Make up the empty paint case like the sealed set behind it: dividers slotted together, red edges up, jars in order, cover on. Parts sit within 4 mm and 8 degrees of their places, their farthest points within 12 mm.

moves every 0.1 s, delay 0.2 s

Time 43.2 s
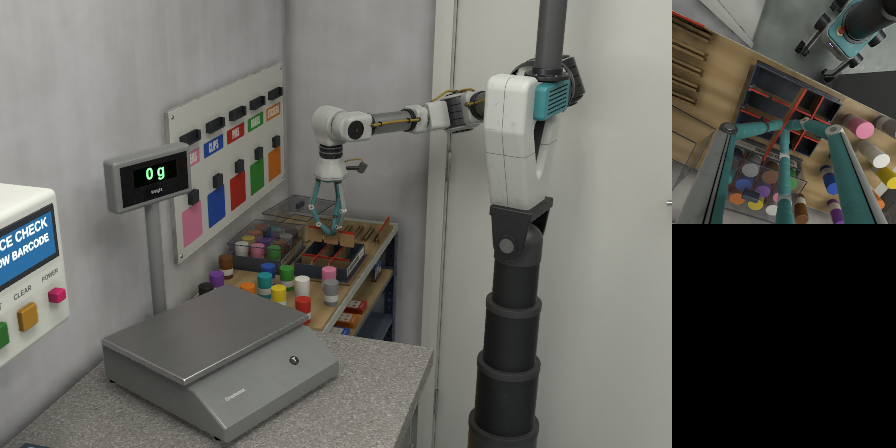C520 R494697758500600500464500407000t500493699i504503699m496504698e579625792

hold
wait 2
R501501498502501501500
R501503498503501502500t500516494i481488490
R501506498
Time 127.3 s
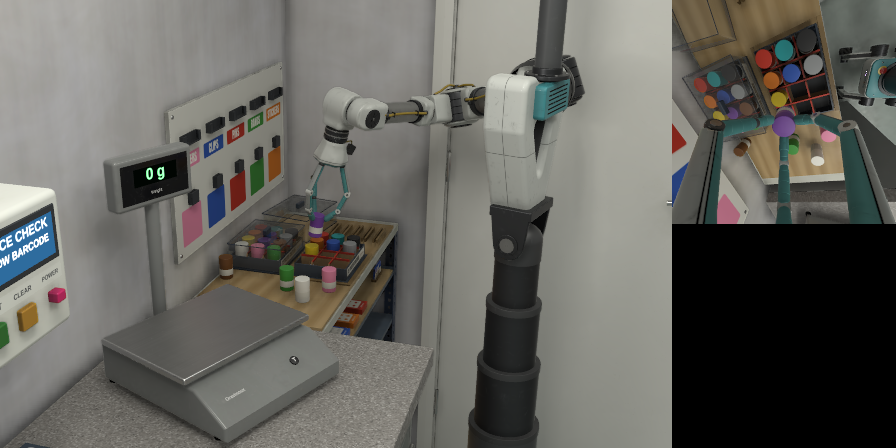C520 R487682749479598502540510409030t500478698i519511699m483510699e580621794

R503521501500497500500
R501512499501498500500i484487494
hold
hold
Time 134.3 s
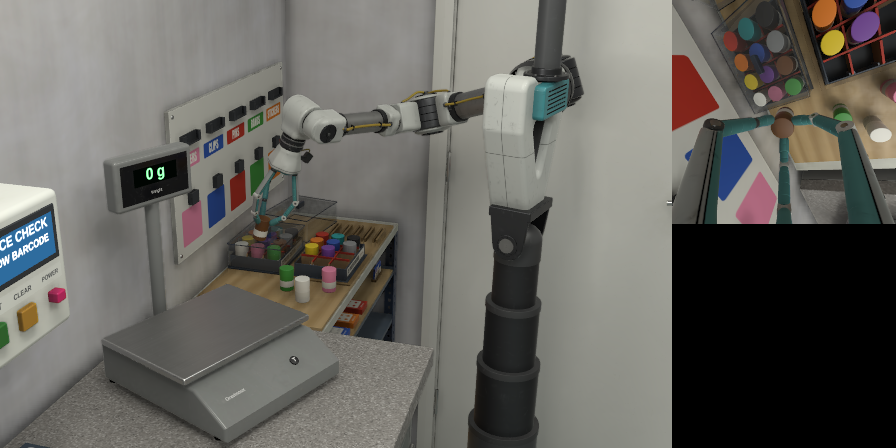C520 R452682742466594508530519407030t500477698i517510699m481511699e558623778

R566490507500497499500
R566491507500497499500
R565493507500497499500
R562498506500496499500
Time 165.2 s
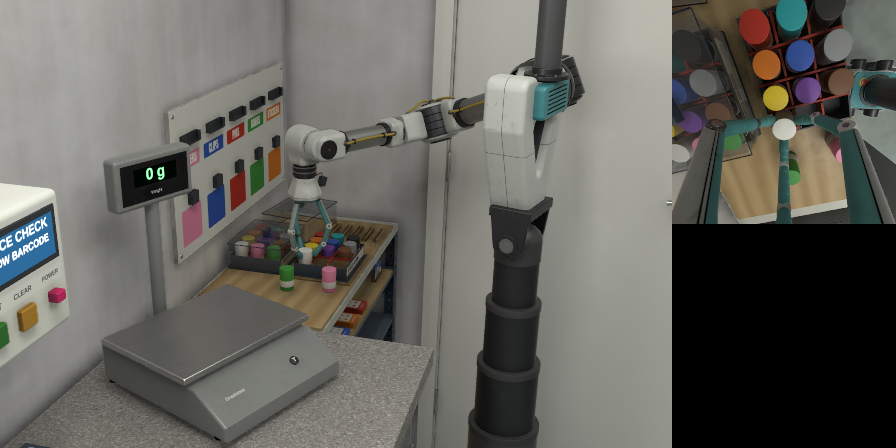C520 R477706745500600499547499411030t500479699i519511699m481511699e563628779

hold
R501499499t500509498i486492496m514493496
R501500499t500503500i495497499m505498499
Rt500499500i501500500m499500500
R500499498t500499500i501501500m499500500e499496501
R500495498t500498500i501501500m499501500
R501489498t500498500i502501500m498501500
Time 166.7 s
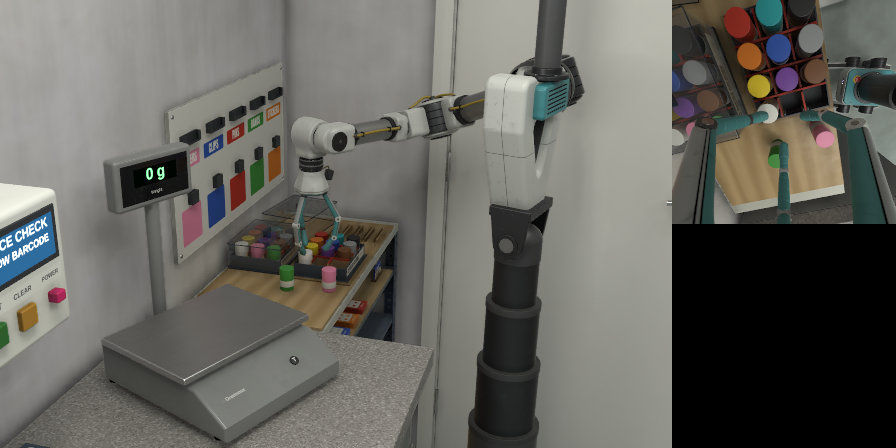C520 R481699738500600499546499411056t500466699i529517700m470517700e563627781

R517508470
R510509482501500500500
hold
R502503496
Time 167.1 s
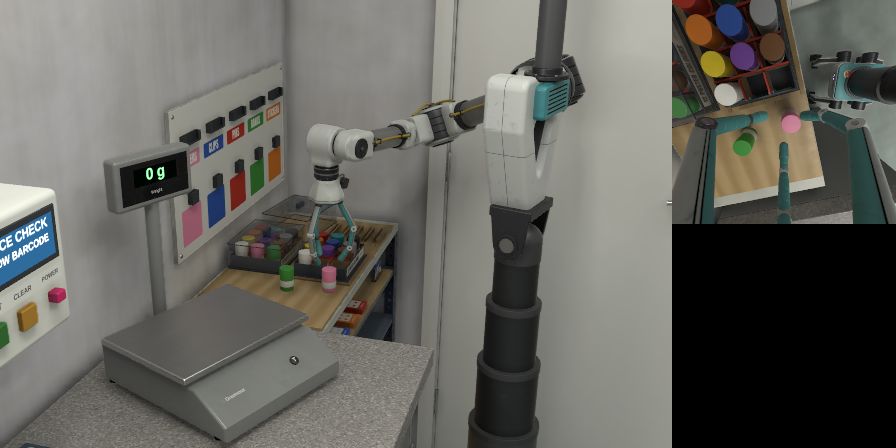C520 R491700722500600499546500411056t500466699i530517700m470517700e563631778

hold
hold
hold
R500506499t500502500i497498500m503499500
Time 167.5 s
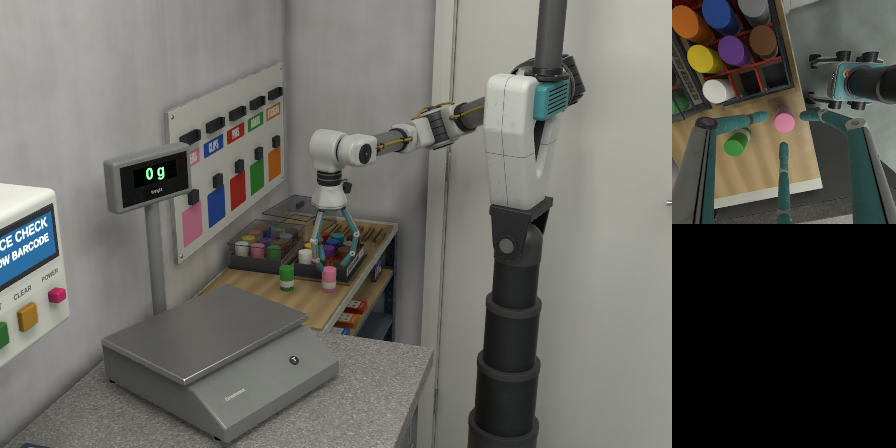C520 R493702719500600500547500411056t500466699i530517700m470517700e563632778

R501513499t500504500i496497500m505498500
R501517499t500504500i496497500m505497500
R501515498t500504500i495497500m504497500
R500509499t500504500i495498500m504497500
Rt500504500i495498500m505497500
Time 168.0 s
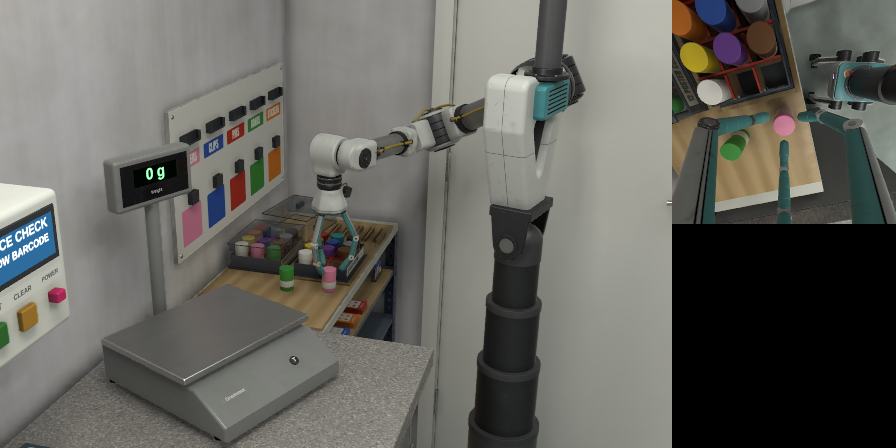C520 R493705719500600500547500412049t500469699i527515700m474516700e564634777

Rt500504500i495497500m505498500
Rt500504500i496497500m505498500
R501495498t500504500i495497500m505497500
R500490498t500504501i500500499m500500499
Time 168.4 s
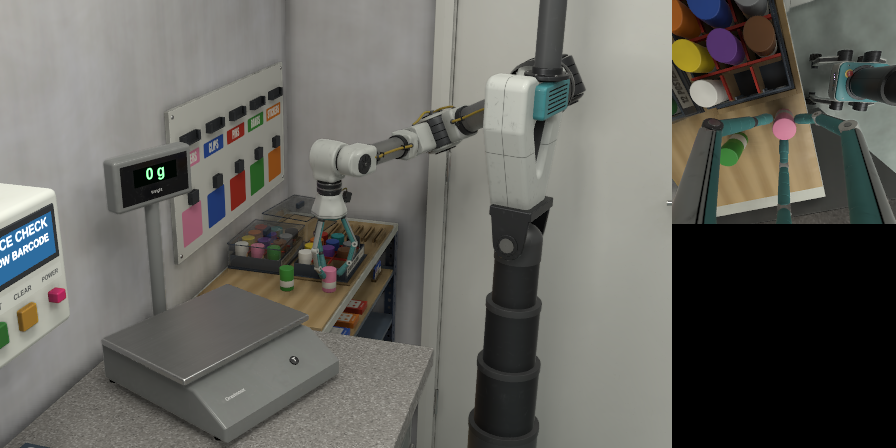C520 R493708720500600500547500412036t500475699i520512700m479512700e564635777

R500480499t500502499i494498498m505497498
R499471503t500507498i488493496m512493496
R498463512t500512496i481489494m519489494
R496461522t500513496m519490494
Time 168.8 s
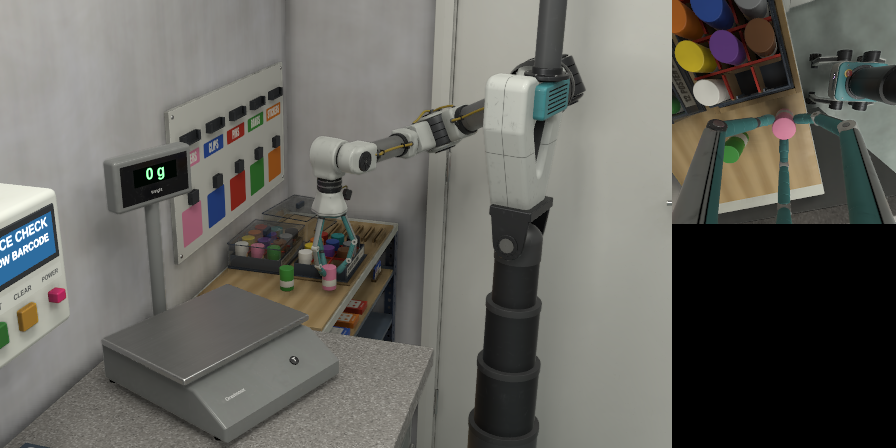C520 R493706719500600500547500411033t500477700i520511700m480511700e564634777

R493469535500500499500
R491479544
R491492545
R492499539
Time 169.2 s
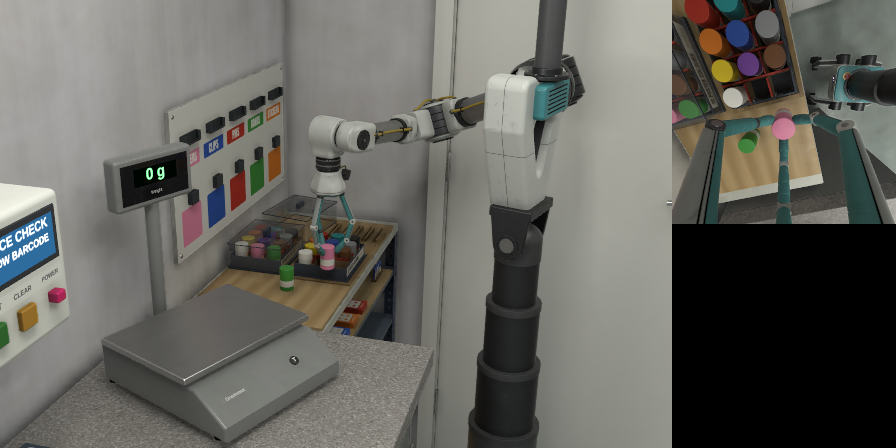C520 R491694726499600500547500412030t500478699i518510699m481510699e564627781

R495505526
R497507514
R499505505
R500503501
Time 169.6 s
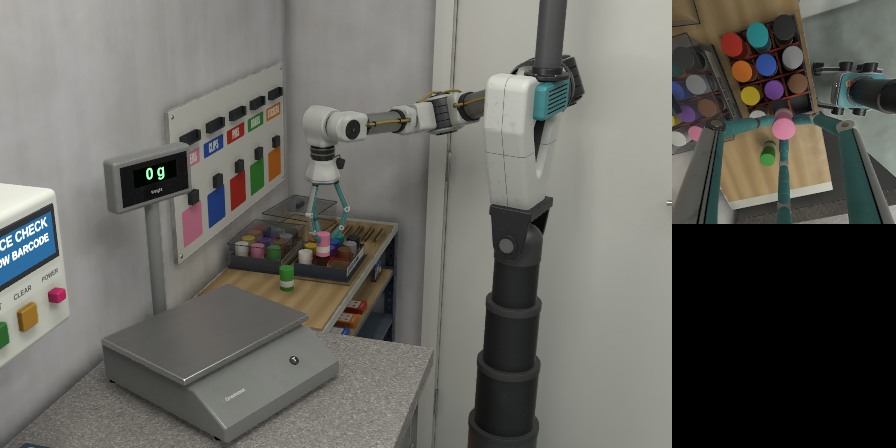C520 R489693740500600500546500411030t500478699i518510699m481511699e568624785

hold
hold
hold
R501502497
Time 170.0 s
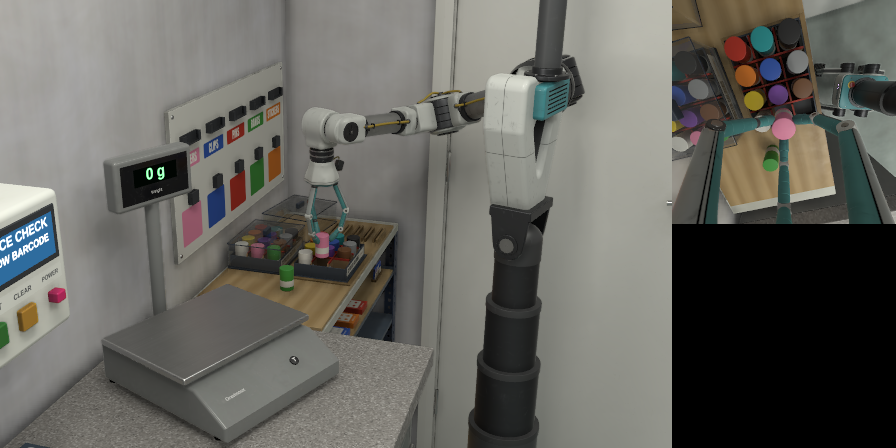C520 R488694742500600500547500412030t500478699i518510699m481511699e568625786

R501505496
R501513496
R500519497
R500524498
R500524499
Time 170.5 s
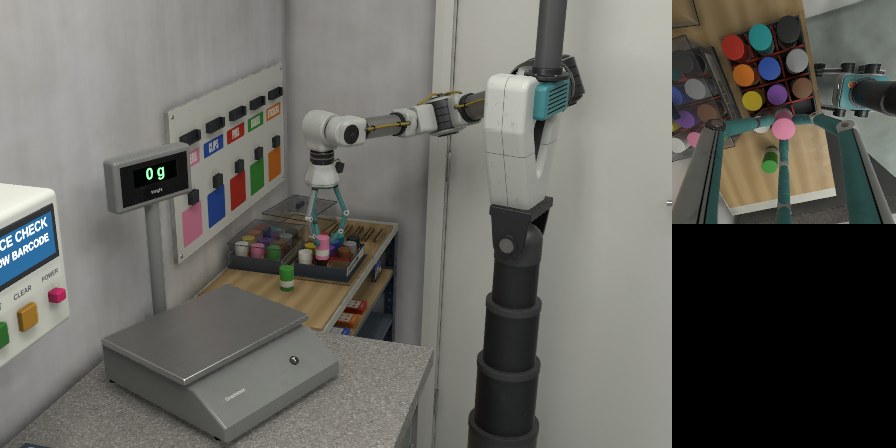C520 R488696741500600500547500411030t500478699i518510699m481511699e568626785

R500520499
R501515498
R500507498
hold
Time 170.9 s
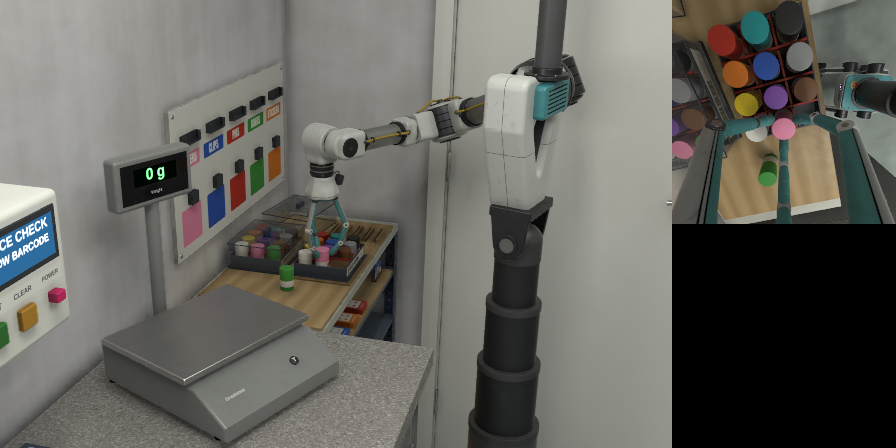C520 R488705741501600500547500411030t500478699i518510699m481511699e569630784

hold
hold
Rt500506498i491495497m510495497
R500500499t500499500i500500501m500500501
Ri501500500m499500500
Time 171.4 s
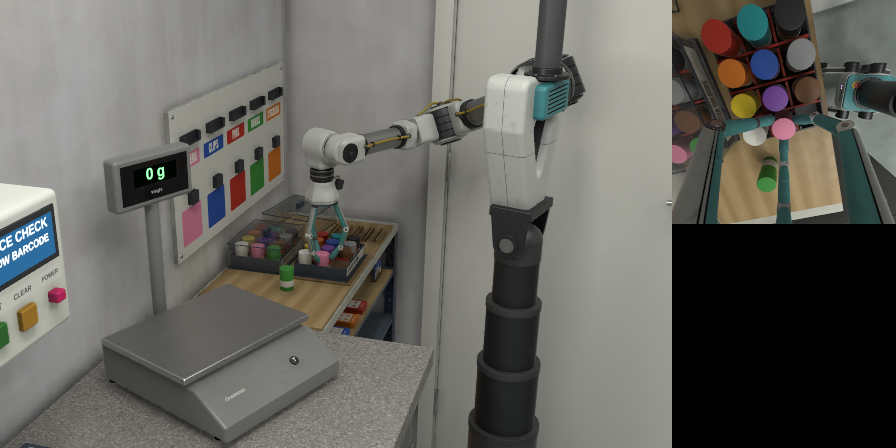C520 R488707741500600500547500412030t500478699i518510699m481511699e569630783

R501499499t500499500i501501500m499501500
R501495498t500498500i501501499m498501499
R500490498t500497500i502501500
R497483496t500491500i508505500m492504500
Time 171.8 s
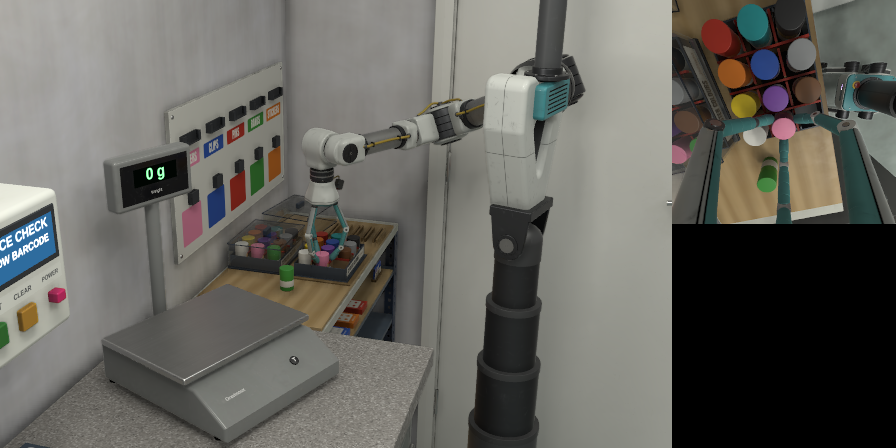C520 R488707741500600500547500412034t500476699i520511700m480512700e569631783

R494478493t500491500i509506500m491505500
R484480484m493504500
R473485474m497502500
R462492464t500500501
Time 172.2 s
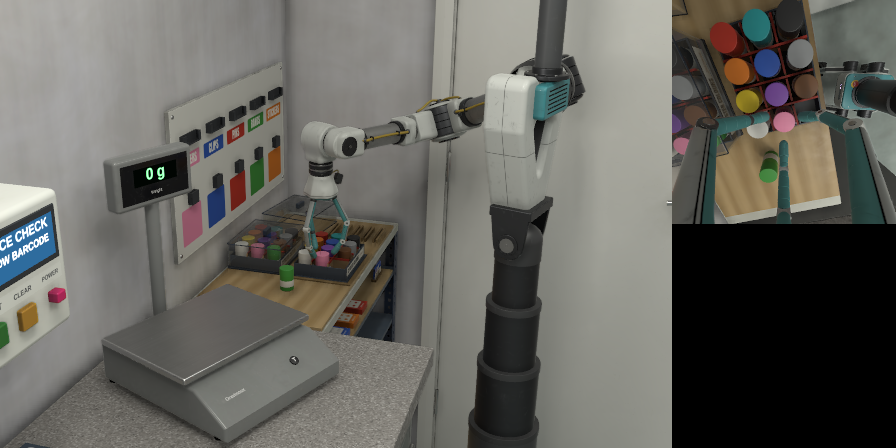C520 R487702740500600500546500411053t500467699i528516700m472516699e568629783

R456496459e457494463
R458500461
R465504466
R477507477
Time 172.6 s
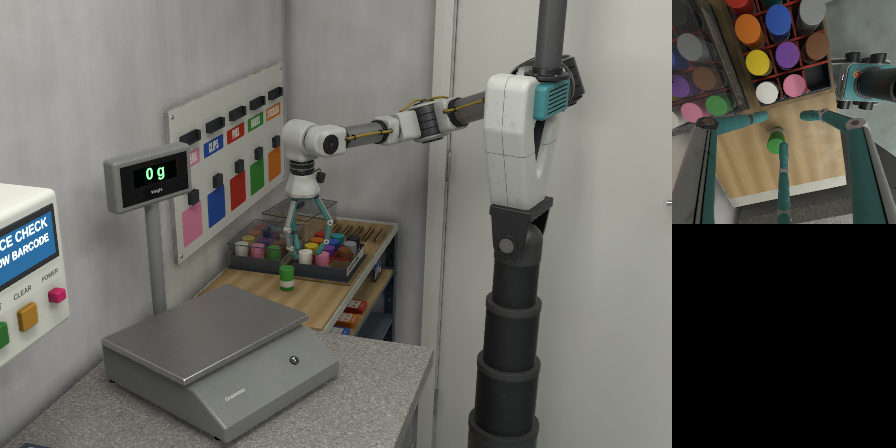C520 R475699729501600500547500412056t500466700i530517700m470517699e557627775

R487508486
R495506494
hold
hold
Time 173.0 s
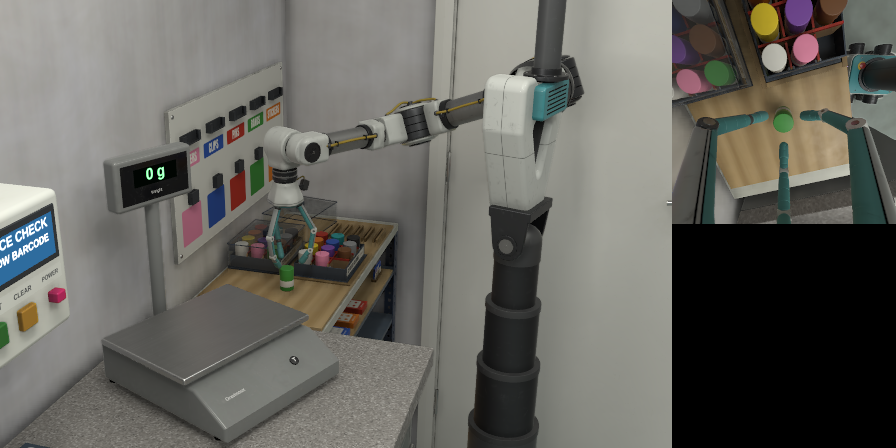C520 R467701722501600500547500411056t500466700i530517700m470517699e548626765

hold
R500506499t500504500i498498500m502499500
R500513499t500506500i496497500m504498500
R500517499t500506500i496497500m504498500
R500515498t500506500i495498500m504498500
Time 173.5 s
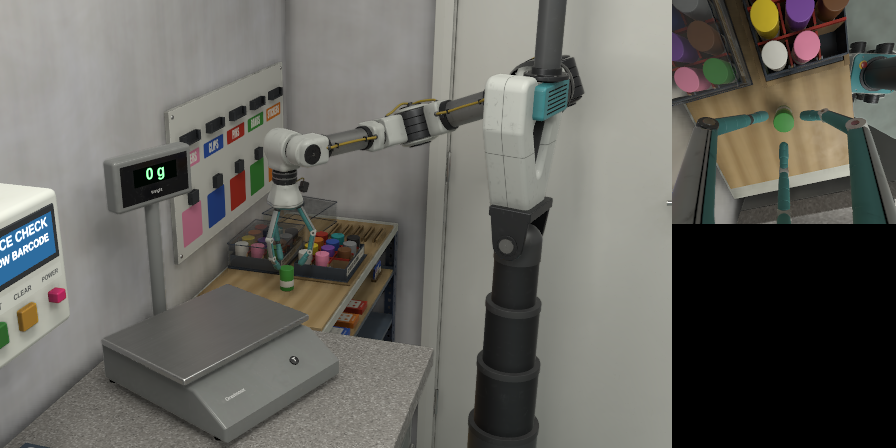C520 R467702721500600500547500412056t500466700i530517700m470517699e548627764

R500509498t500506500i495498500m504498500
Rt500506500i495498500m504498500
Rt500506500i496497500m504498500
R500498499t500506500i496497500m504498500
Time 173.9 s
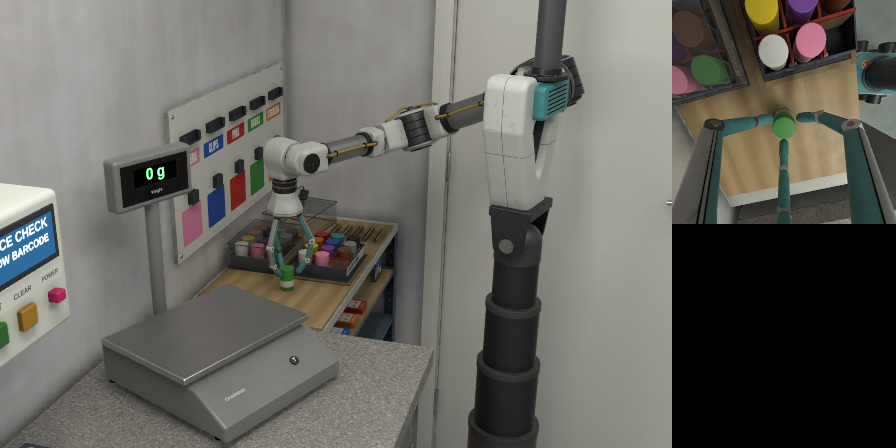C520 R466708721501600500547500411041t500475700i524514700m476514699e548629763

R501495499t500501500i496497500m504498500
R501489499t500502499i499499499m501500500
R505481501t500507498i492495498m507496498
R512473505t500513496i486492495m513492496
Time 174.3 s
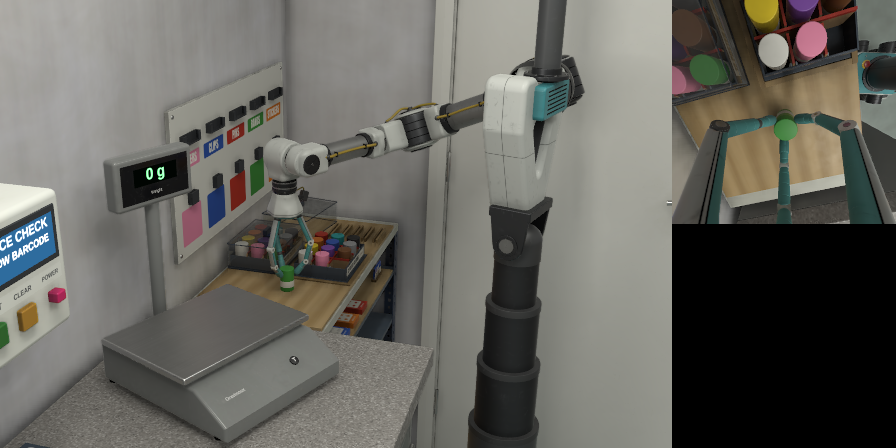C520 R466708721500600500547500412033t500480700i521512700m479512700e548630763

R524468511t500516495i481489493m518489493
R535465516
R543464521t500514496
R547464523
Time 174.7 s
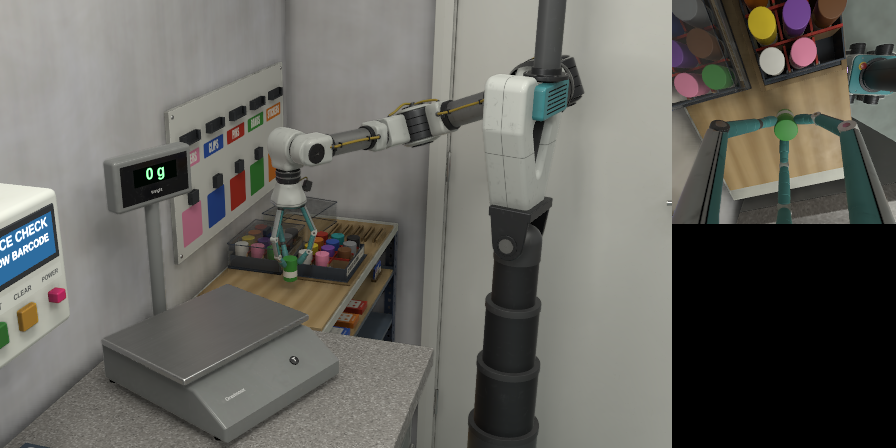C520 R469700723500600500547500411030t500482699i519512699m480512699e550627767

R548466524
R546470522e536487535
R541482520
R535497516
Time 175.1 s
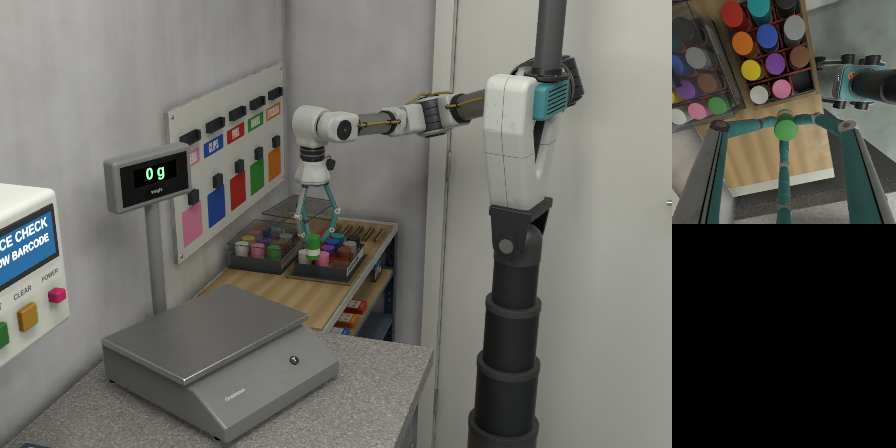C520 R484689731499600500547500411030t500482699i519512699m480512699e561624781

R525515511
R516526506
R507526502t500511497i485490495m515492495
R503520500t500509497i488492496m512493496
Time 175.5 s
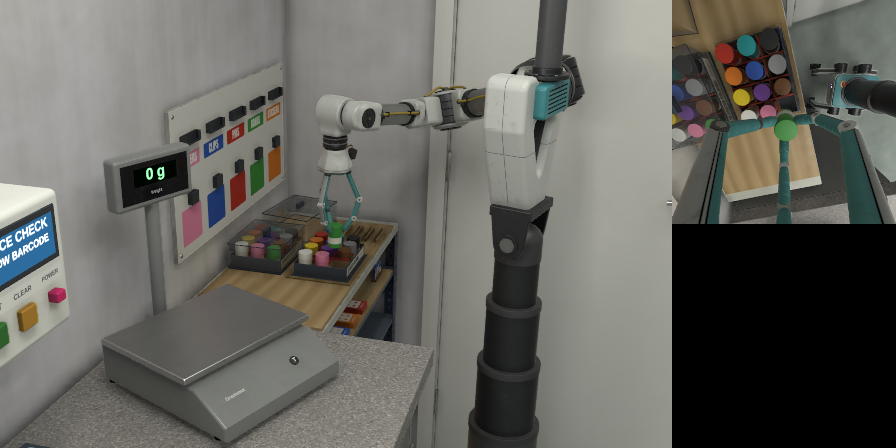C520 R497686737500600500547500411030t500482699i519512699m480512699e572623789

R501511499
Ri487492496
hold
hold
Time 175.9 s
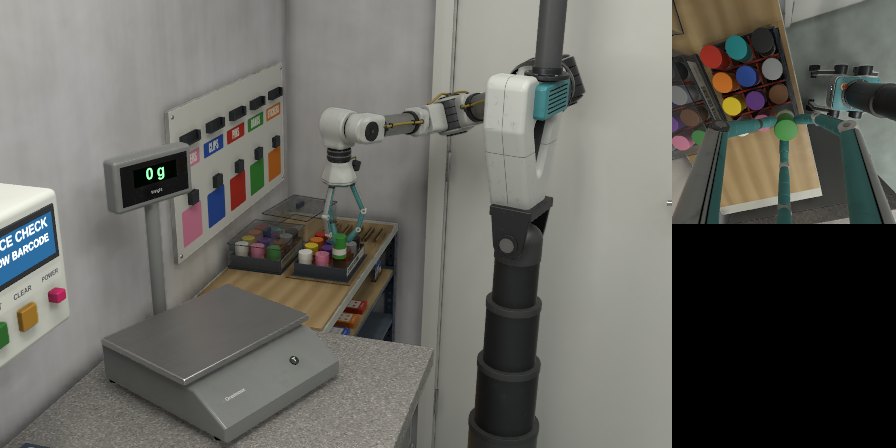C520 R499693738500600500547500411030t500482699i520512699m480512699e575626789

hold
R500502499499500500500
R499506500
R499513500498500500500
R500520500
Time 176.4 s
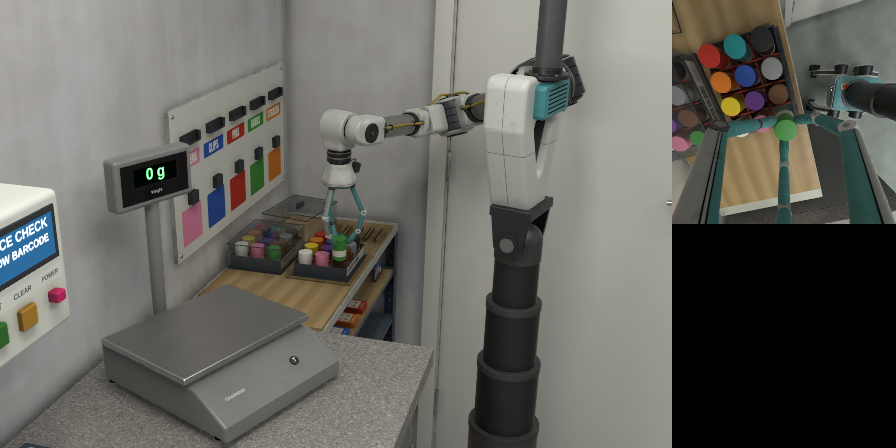C520 R499694738500600500547500412030t500482699i520512699m480512699e575627789

R500524499
R500525499
R500520499
R500514498
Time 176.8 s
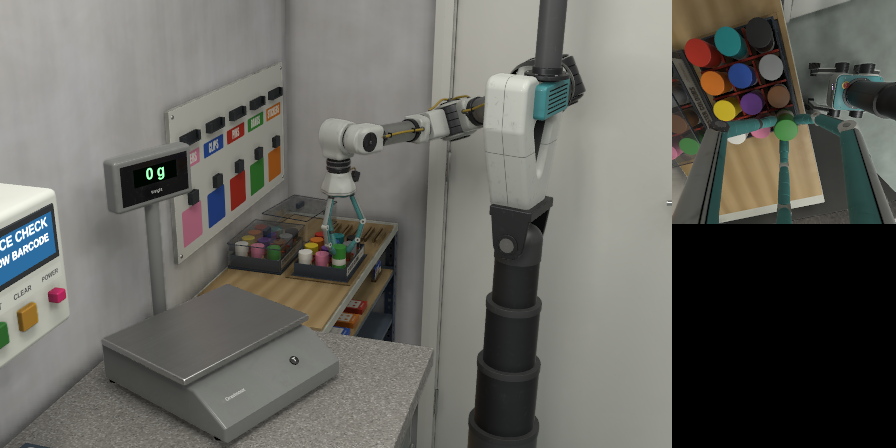C520 R499702738500600498547498412030t500482699i520512699m480512699e576629788

R500507499
hold
hold
hold
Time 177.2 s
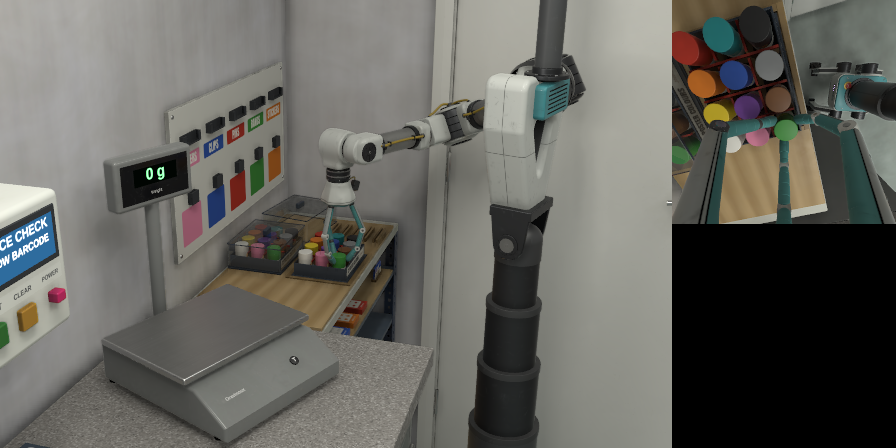C520 R498707738500600498547498412030t500482699i520512699m480512699e576632787

R501499498t500507498i490494497m510495497
R501500498t500502499i497498499m503498499
Rt500499500i501500500m499500500
R500499499t500499500i501501500m499501500
R500494499t500498500i502501500m499501500
R500489500t500498500i502501500m498501500
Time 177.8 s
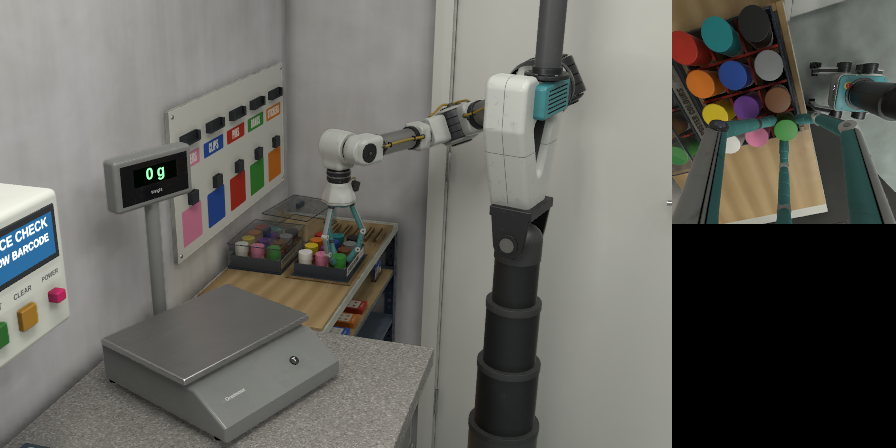C520 R499707738500600498547498412032t500481699i521512700m479512699e577632787

R499481503500499500500t500493500i504503500m495503500
R497478510500497500500t500488500i509505500m491505500
R493478524500494501500t500489500i507504500m493504500
R488483539501491502500i504502500m497502500
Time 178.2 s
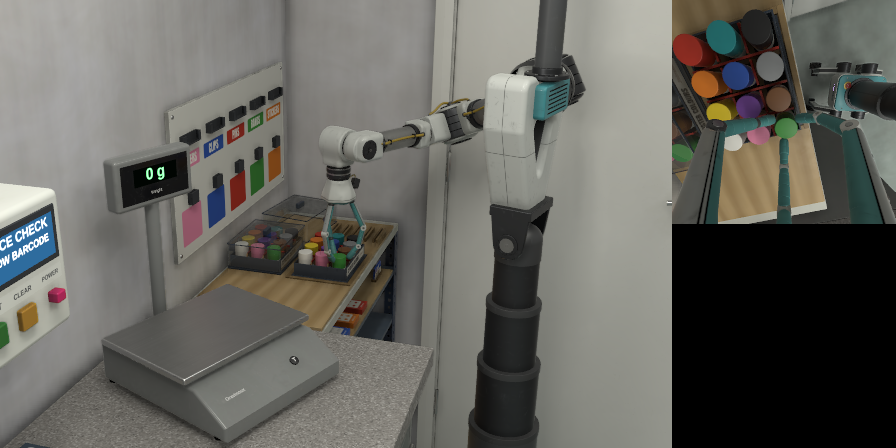C520 R498704739500600498547498412039t500477699i523514700m477514699e577631788

R485488553501489502500
R482491562502488502500
R482493566502488502500
R481494567502488502500
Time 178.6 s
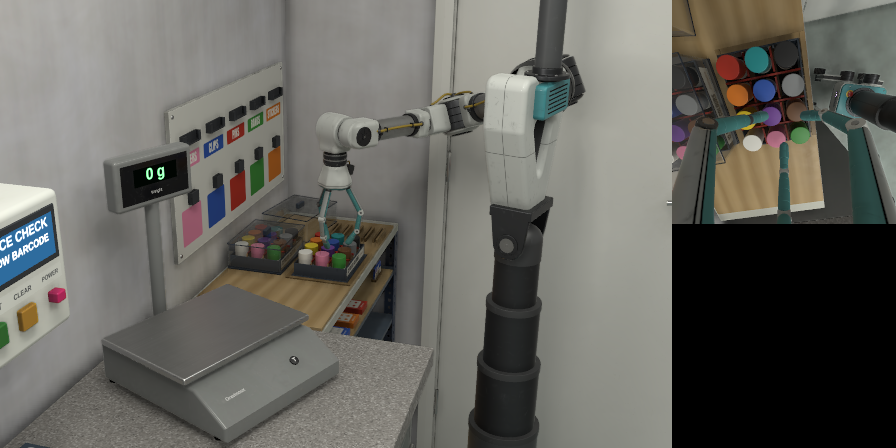C520 R496699747499600498553499415056t500466699i530518700m470518700e578626791

R481494567502488502500
R481494567502488502500
R481493567502489503500
R481493567502489503500
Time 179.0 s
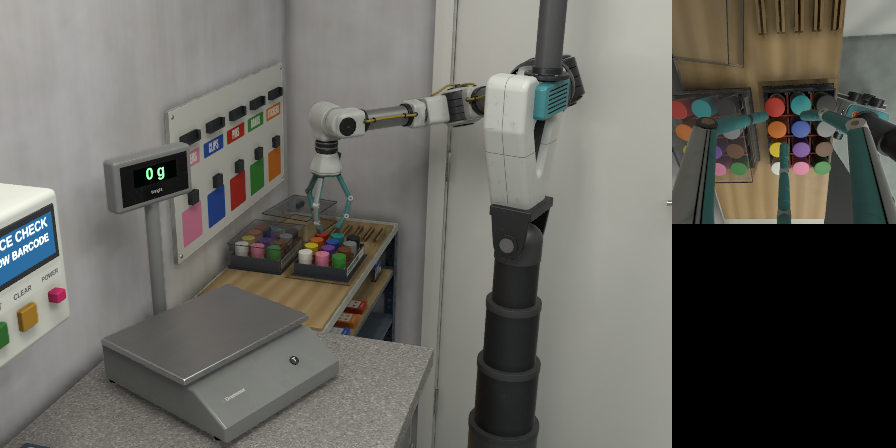C520 R489697773497600500566501425056t500466699i530518700m470517700e580621794

R481493566502488503500
R481493566502488502500
R481494565503488502500
R482494564503488502500
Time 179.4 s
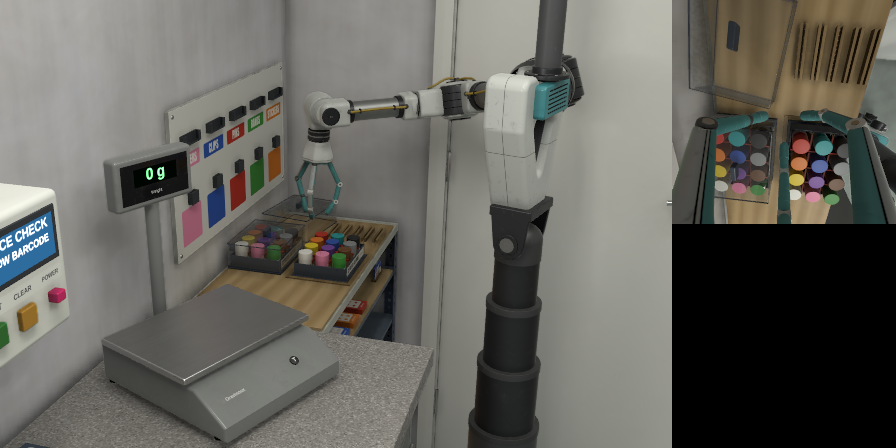C520 R482695796495600500575504434056t500466699i530518700m470517700e578617794

R484497557503488502500
R487500549503489503500
R491504534503490502500
R495507520503491502500
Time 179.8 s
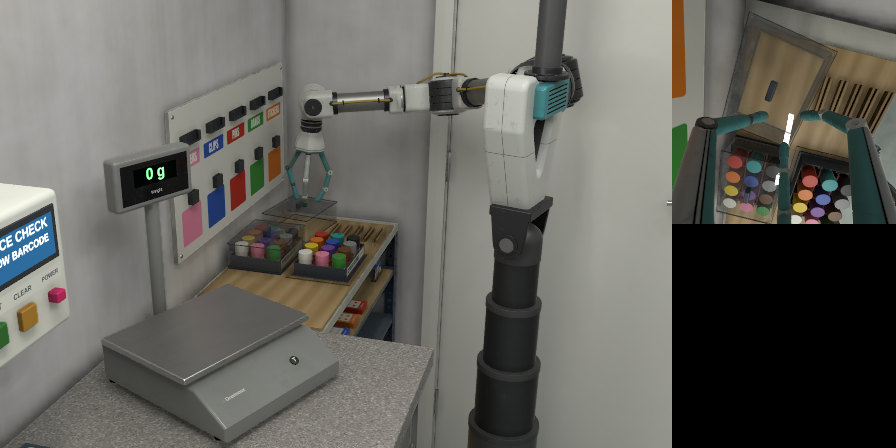C520 R475694818493600501583507445056t500466699i530518700m470517700e569613790

R498505508
hold
hold
hold
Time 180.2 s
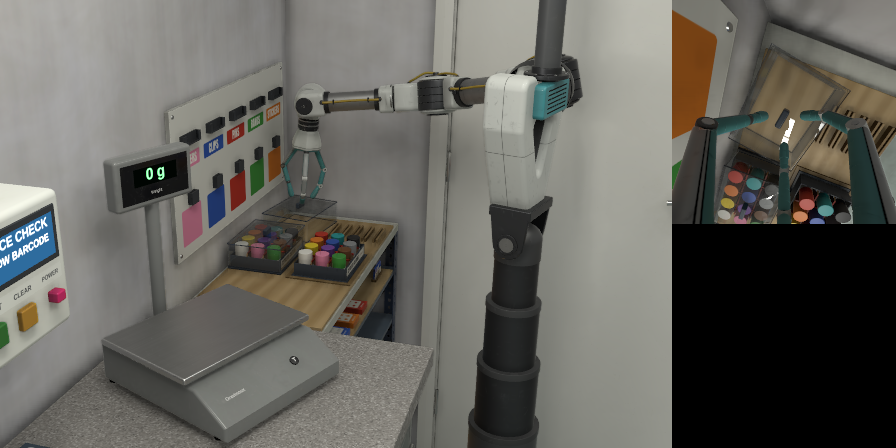C520 R473695828491600502588509454056t500466699i530518700m470517700e563612786

hold
hold
hold
R502498497
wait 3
